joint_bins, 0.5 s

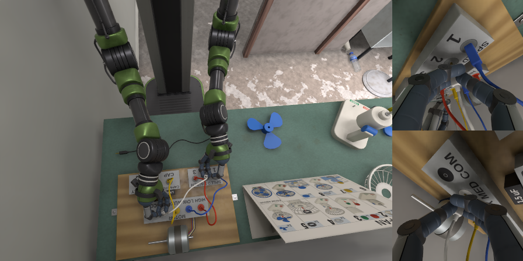R joints -15 20 73 129 39 86, 754 -93 70, 59 16 -79, -69 60 -39, 0, tips 0 -9 144, 12 -1 144, -12 13 146. L joints -15 3 95 144 38 74, 653 91 69, 56 -30 -77, 76 55 34, 0, tips 0 6 142, 12 2 143, -12 -14 148. Torso joints 614. Base. Camera 718 -8 776, -33 10 -94, 13 99 6

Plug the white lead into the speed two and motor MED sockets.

128 131 111 114 120 145 0 128 135 124 128 123 126 128 123 126 129 130 114 118 117 140 0 128 128 128 128 128 128 128 128 128 128 128 128 128
